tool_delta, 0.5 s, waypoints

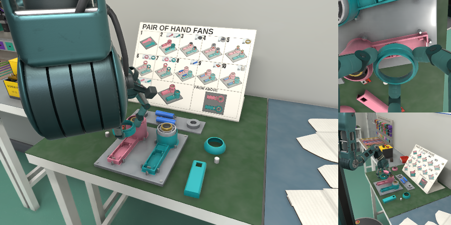R -116 336 494, -1 100 0, -89 0 -46, 52, tips 0 -33 152, 30 17 151, -31 18 152. Base. Camera 422, 0 51 86, 100 0 0

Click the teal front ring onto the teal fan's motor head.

R518393492501500519485t500536482i457476472m543475472 B500500500
